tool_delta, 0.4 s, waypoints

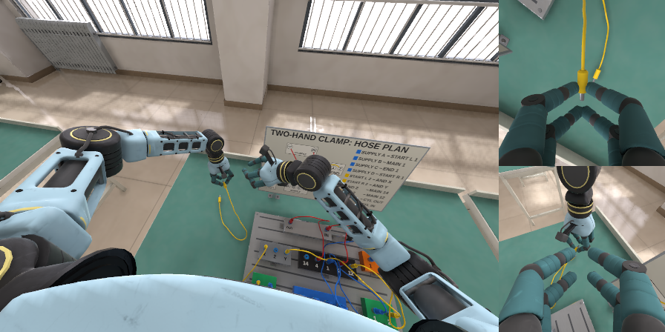R 6 463 317, -65 62 44, 57 1 82, 15, tips 19 -16 131, 19 15 131, -19 15 131, -19 -15 131. L -119 635 389, 6 99 -11, -91 1 -42, 6, tips 19 11 130, 19 -10 130, -19 -5 130, -19 5 130. Base. Camera 780, 0 81 59, 100 0 0

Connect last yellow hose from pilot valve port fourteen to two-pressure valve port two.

R491486607483515510501t500500500i500501500m500500500r500500500 L471503463507515461494t500483492i500526486m500525483r500476485 B500500500
